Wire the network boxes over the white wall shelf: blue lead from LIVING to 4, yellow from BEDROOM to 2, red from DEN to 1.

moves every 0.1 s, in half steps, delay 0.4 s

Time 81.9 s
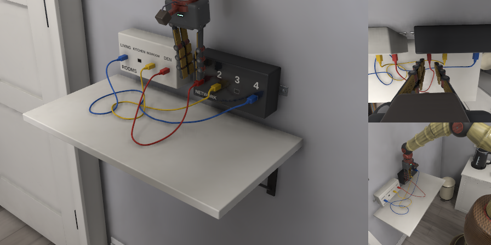C529 R512612515509599511578500438028e441492441

R505526507
R504520504
R503510499
hold
hold
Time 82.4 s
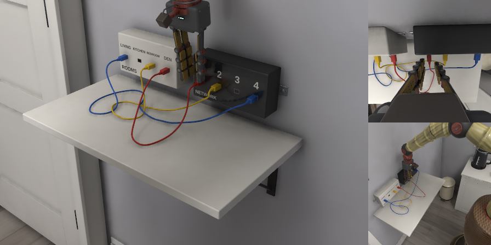C529 R512615515509599511578500438028e442494442

hold
R499496497500502500472
hold
hold
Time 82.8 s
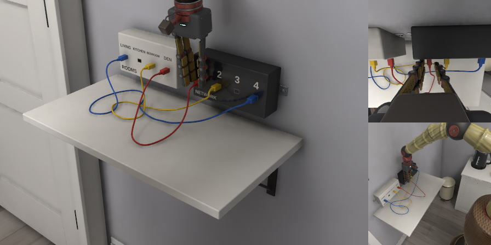C529 R513618516509599511578500438028e443496443

hold
hold
hold
hold
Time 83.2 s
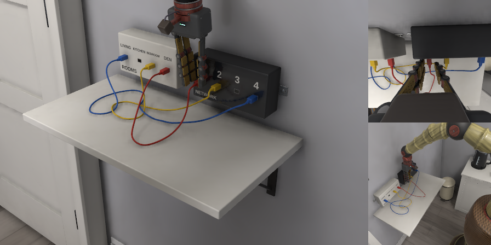C529 R513618516509599511578500437028e443496443

hold
hold
hold
hold
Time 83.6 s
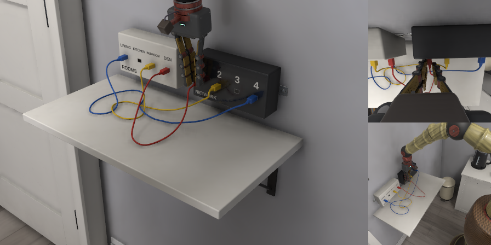C529 R513618516509599511578500437013e443496443

R500496496500500500500
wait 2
R503496499
R505498503
R511498510
R514500516503502499500
R516500517
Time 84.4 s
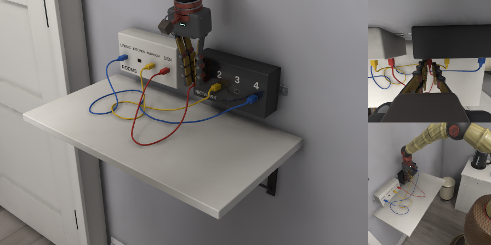C529 R513618517509599511578500438013e443495443

R513500513
R508498506
R501498498
R498496495
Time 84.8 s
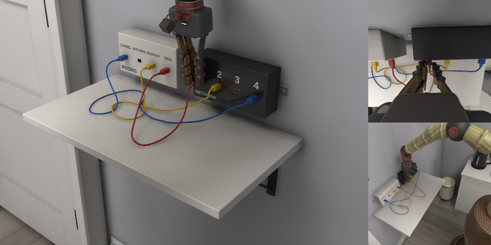C529 R513618517508599510578501437013e444497444

R497496492
hold
hold
R497494492501500498515
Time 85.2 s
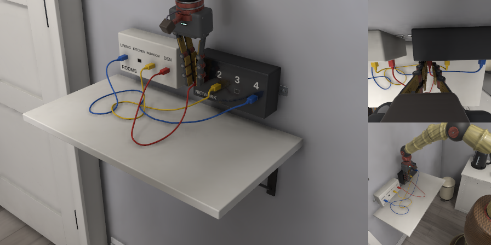C529 R513618517508599511578501437013e444497444

hold
hold
hold
hold
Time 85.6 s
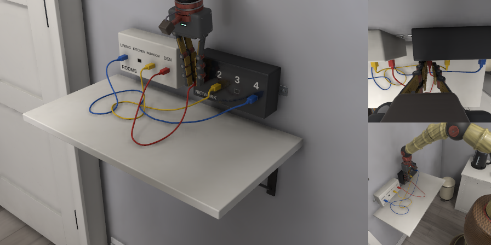C529 R513618517509599512578500437013e443496443

hold
hold
hold
R498484495
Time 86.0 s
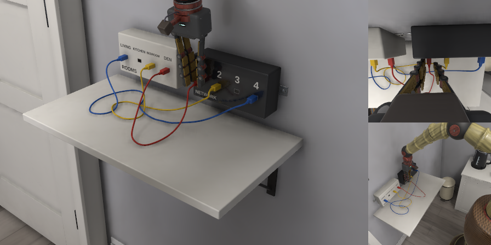C529 R513618516510599512578500437026e442495443

R494462490
R505448478
R526450462
R552466446499500502500
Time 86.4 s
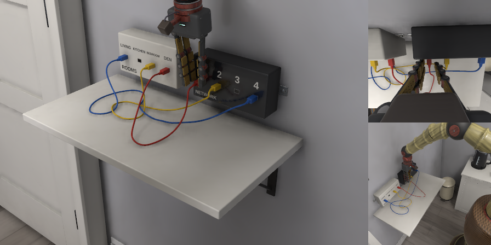C529 R513618517510599512578500437028e443495443

R570484437
R580498430
R582498430
R578498434
